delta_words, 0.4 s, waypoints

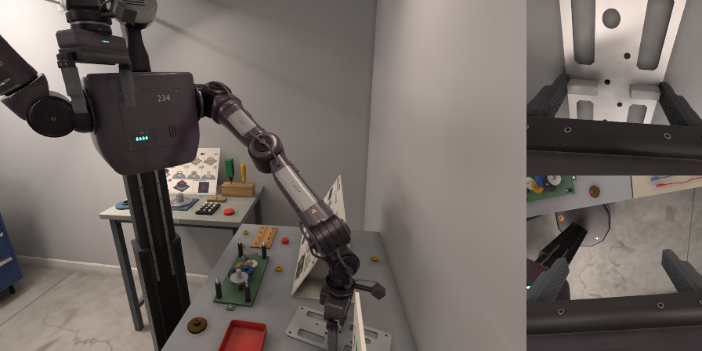R -300 16 561, 0 100 0, -29 0 -96, 110. L 160 604 576, 0 100 0, -46 0 -89, 103. Base. Camera 622, -2 30 95, 100 5 0

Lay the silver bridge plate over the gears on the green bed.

R near 1 L left 2 up 43 away 2 tipaway 0 close 10 B500500500
